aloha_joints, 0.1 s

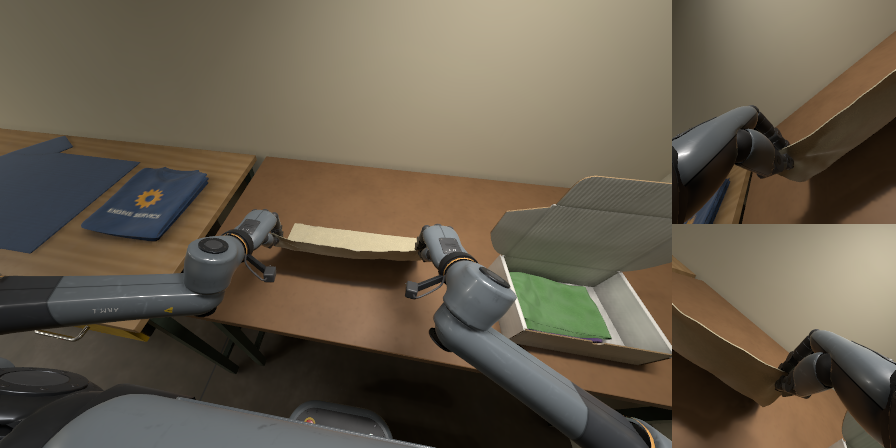R joints 2 52 -42 138 -15 -64 65, 485 -139 155, 40 4 -91, 91 9 41, 0, tips 16 41 124, 24 52 125, 6 50 126, -13 48 121. L joints 16 91 -58 140 -17 -50 102, 478 216 148, 39 -3 -92, -92 7 -39, 0, tips 16 -39 124, 24 -51 125, 6 -50 125, -13 -48 121. Torso joints 715. Base. Head 9 49. Camera 127 12 627, 65 10 -75, 15 -99 0
[0.281, 1.592, -1.018, 2.439, -0.298, -0.871, 1.788, 0.00, 0.016, -0.039, 0.124, 0.024, -0.051, 0.125, 0.006, -0.050, 0.125, -0.013, -0.048, 0.121, 0.036, 0.908, -0.737, 2.404, -0.268, -1.116, 1.137, 0.00, 0.016, 0.041, 0.124, 0.024, 0.052, 0.125, 0.006, 0.050, 0.126, -0.013, 0.048, 0.121, 0.715, 0.000, 0.000, 0.000, 0.151, 0.852]

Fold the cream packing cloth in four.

[0.260, 1.607, -1.031, 2.464, -0.281, -0.877, 1.778, 0.00, 0.019, -0.058, 0.117, 0.023, -0.039, 0.120, 0.006, -0.045, 0.122, -0.013, -0.048, 0.121, 0.018, 0.915, -0.749, 2.428, -0.240, -1.150, 1.123, 0.00, 0.019, 0.061, 0.117, 0.023, 0.041, 0.121, 0.006, 0.042, 0.122, -0.013, 0.048, 0.121, 0.715, 0.000, 0.000, 0.000, 0.151, 0.852]
